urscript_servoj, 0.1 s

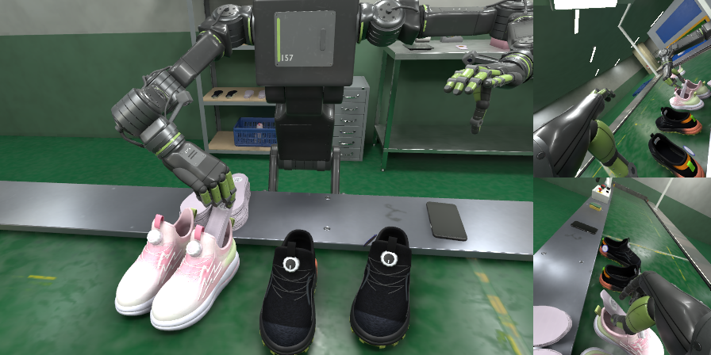R joints 61 25 -44 57 87 -87 -45, 561 -146 150, -25 8 -97, 34 94 -1, 18, tips 15 24 125, 15 69 126, 6 44 74, -10 40 66, -22 39 60. L joints 39 91 -48 110 165 -26 -83, 470 307 295, 45 -44 -77, -54 56 -63, 96, tips 15 36 106, 21 -130 107, 4 -130 108, -13 -131 104, -31 -124 84. Torso joints 442. Camera 1147 40 513, -88 -13 -46, -13 99 -3
servoj([1.0693, 0.4322, -0.7628, 0.9984, 1.5110, -1.5163, -0.7839]) # right
rq_move(208) # right
set_thumb([0.015, 0.024, 0.125]) # right
set_index([0.015, 0.069, 0.126]) # right
set_middle([0.006, 0.044, 0.074]) # right
set_ring([-0.010, 0.040, 0.066]) # right
set_little([-0.022, 0.039, 0.060]) # right
servoj([0.6726, 1.5948, -0.8323, 1.9184, 2.8776, -0.4529, -1.4468]) # left
rq_move(0) # left
set_thumb([0.015, 0.036, 0.106]) # left
set_index([0.021, -0.130, 0.107]) # left
set_middle([0.004, -0.130, 0.108]) # left
set_ring([-0.013, -0.131, 0.104]) # left
set_little([-0.031, -0.124, 0.084]) # left
set_torso([0.442])

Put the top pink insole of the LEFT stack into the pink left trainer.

servoj([1.0514, 0.4228, -0.7620, 0.9680, 1.5024, -1.4901, -0.8241]) # right
rq_move(171) # right
set_thumb([0.015, 0.014, 0.124]) # right
set_index([0.015, 0.079, 0.125]) # right
set_little([-0.021, 0.039, 0.059]) # right
set_little([-0.031, -0.126, 0.084]) # left
